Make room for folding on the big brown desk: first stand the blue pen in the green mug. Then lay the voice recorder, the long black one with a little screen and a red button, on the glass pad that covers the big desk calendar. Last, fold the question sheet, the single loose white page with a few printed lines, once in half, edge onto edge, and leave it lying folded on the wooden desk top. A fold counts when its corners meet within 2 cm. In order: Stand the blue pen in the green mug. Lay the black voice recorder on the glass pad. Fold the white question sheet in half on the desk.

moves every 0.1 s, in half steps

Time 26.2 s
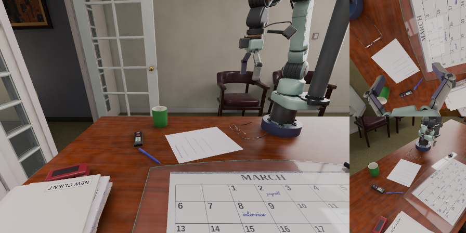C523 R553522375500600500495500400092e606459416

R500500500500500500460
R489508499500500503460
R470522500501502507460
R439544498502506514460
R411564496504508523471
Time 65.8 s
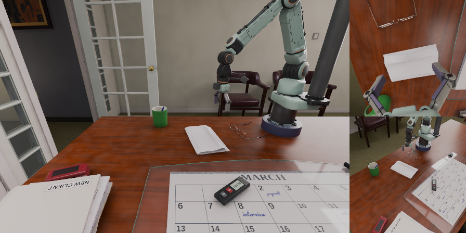C523 R546562415500600500523500403092e594463417

hold
hold
hold
hold
hold
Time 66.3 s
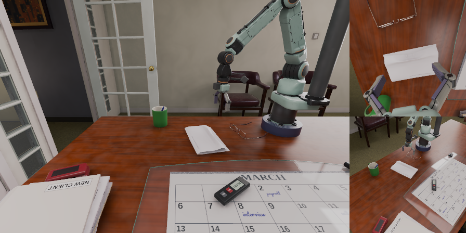C523 R546562415500600500523500403092e594463417

done
